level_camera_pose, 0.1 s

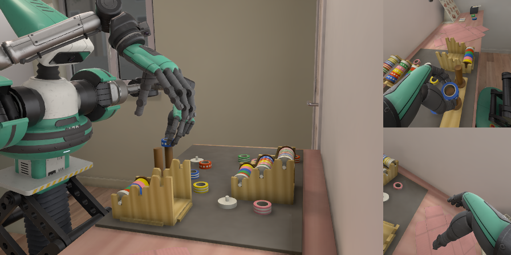R -59 101 662, 0 100 0, 91 0 -41, 96, tips 15 -12 123, 21 106 124, 4 106 125, -13 107 122, -28 104 102. L -84 262 1081, -38 91 -13, -33 0 94, 41, tips 15 -17 124, 24 -73 125, 7 -72 125, -10 -42 56, -22 -42 51. Base. Camera 1260, -1 20 98, 100 4 0
R485525416500600500591500459096t500500500i500500500m500500500r500500500l500500500 L479565520462591487467500594041t500500500i500500500m500500500r500500500l500500500 B500500500

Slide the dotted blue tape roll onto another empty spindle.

L479575520462591487467500594039t500498500
